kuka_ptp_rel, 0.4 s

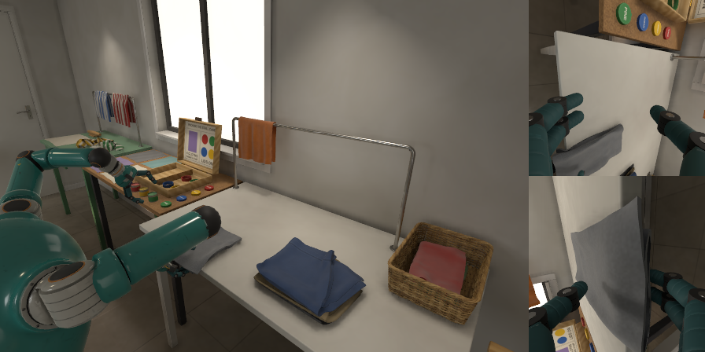R joints 123 32 -109 130 28 -102 -45, 487 -22 10, 86 -1 -51, -51 1 -86, 69, tips 0 -44 145, 12 43 146, -12 42 146. L joints 116 99 -63 134 78 -77 -113, 510 267 203, 64 0 -77, 77 -1 64, 79, tips 0 49 146, 12 -48 147, -12 -48 146. Torso joints 359. Base. Camera -13 -823 695, 71 60 -36, 64 -76 0

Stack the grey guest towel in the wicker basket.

R: PTP_REL {A1 2.59, A2 1.88, A3 2.55, A4 1.99, A5 2.68, A6 -0.65, A7 -1.49}
R: GRIP(69.6)
L: PTP_REL {A1 0.00, A2 -0.05, A3 -0.01, A4 -0.03, A5 -0.01, A6 -0.02, A7 0.01}
L: GRIP(79.7)
